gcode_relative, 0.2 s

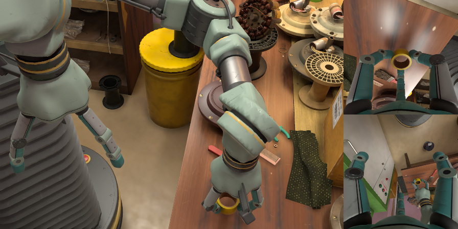R 444 87 264, 0 0 -100, 0 100 0, 142, tips 0 -82 147, 71 41 147, -71 41 147. L 582 320 41, 0 0 -100, 0 -100 0, 40, tips 0 29 146, 23 -13 146, -25 -14 146. Camera 802 29 700, -54 37 -75, 56 83 1

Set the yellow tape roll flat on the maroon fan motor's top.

T2 G91 G1 X-5.2 Y5.8 Z21.9 A0.0 B0.0 C0.0 S25.7
